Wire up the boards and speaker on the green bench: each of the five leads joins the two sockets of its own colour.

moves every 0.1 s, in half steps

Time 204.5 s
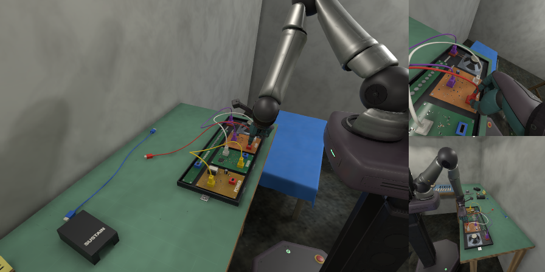C532 R550625446484598512547497588004t515533624i516560626m507544565r490542558l479541553e577503452

hold
R501506499500502500500t503514495i502486495m500500501r500500501l500500501
R500510500500504500500t504526489i504474488
R500512500501500499500t505535483i507466481m499500500r500501499l500501500
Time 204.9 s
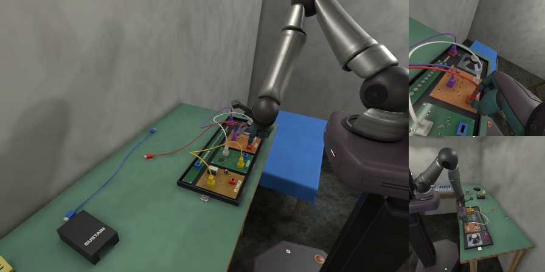C532 R550626446484598512548497588002t516535624i517559625m507544566r490542559l478541554e576503452

R500512503503492497500i506466481m500501498r500501498l500501498
R498512504501490499500i506465481
R498512504496494501500i507466481m500500498r500501498
R499512501494506503500
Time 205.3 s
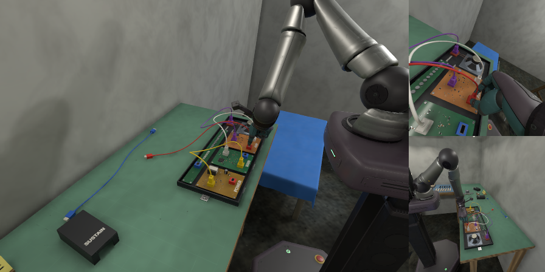C532 R550627446484598512545497589002t516535624i516559625m507545564r490543557l478542552e576504452

R499512499496518501500
R497512497500528500500
R497512497497532500500
R499512496499526499500
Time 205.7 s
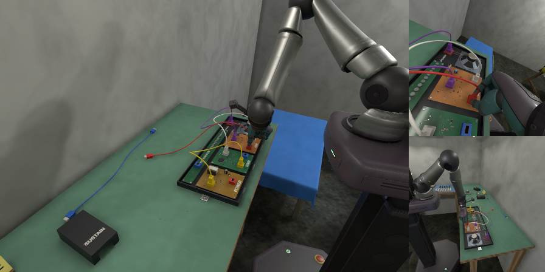C532 R550627446485598513556498583001t513535624i516559625m506545563r490543556l478542552e575505452

R499512496503516497500
R499514499506502497500
R500514500501486499500
R501514501497482500500t507534483m500501499l500500499
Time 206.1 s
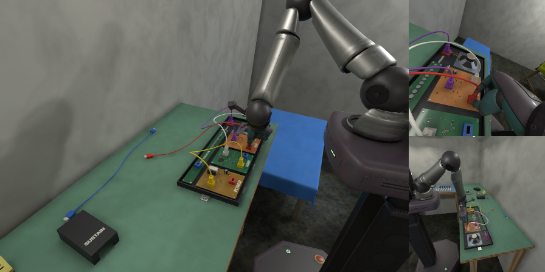C532 R550628446486598515557495582001t513536623i516559625m506545563r490543556l478542551e573506452

R501514501496486501500
hold
hold
R499514501
hold
